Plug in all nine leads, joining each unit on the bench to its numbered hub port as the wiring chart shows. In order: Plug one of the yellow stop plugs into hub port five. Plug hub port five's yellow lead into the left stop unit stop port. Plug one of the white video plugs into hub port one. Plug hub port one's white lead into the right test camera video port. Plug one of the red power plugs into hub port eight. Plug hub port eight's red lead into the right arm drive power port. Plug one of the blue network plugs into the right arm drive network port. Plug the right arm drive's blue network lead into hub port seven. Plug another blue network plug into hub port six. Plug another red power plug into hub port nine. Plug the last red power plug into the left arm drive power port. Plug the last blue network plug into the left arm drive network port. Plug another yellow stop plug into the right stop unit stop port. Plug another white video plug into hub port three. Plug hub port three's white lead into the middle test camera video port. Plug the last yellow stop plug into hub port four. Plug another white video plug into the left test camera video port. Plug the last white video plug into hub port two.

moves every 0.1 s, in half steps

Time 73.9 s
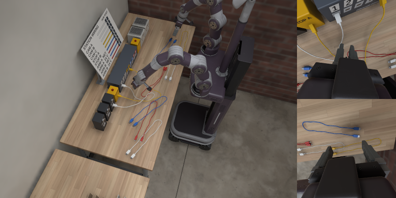C558 R553846621479598506529500596094e602741583 L475867500476593526575501566020e538761483

L569500570501530497500
L569500570502532499500
L570500569502532499500
L570500569501532497500
L568500568501532497500
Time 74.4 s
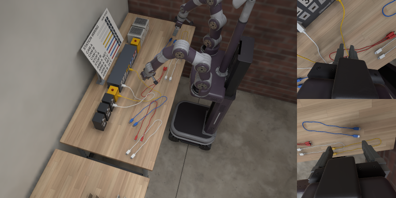C558 R553846621479598506529500596094e602741583 L495867521486594532592500539020e545758491

L570500567502532499500
L570500567502532499500
L570498567500532500500
L570500567500530500500
L568500568502530499500
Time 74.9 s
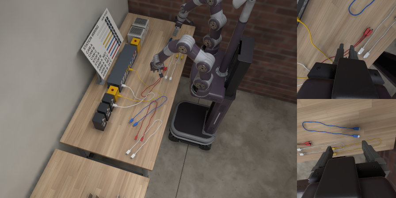C558 R553846621479598506529500596094e602741583 L514867540496594534599501511020e553757500

L569504565501532497500
L569508565501532497500
L566522562502532499500
L559534556502532499500
L542542539502532499500
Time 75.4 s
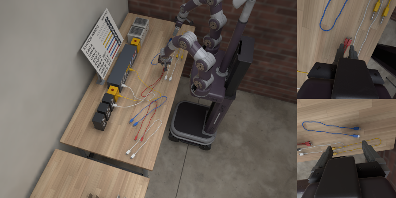C558 R553846621479598506529500596094e602741583 L532873557506594533598500481020e556761510

L524546518502530499500
L511536506502524499500
L504524500502518499500
L503512497
hold
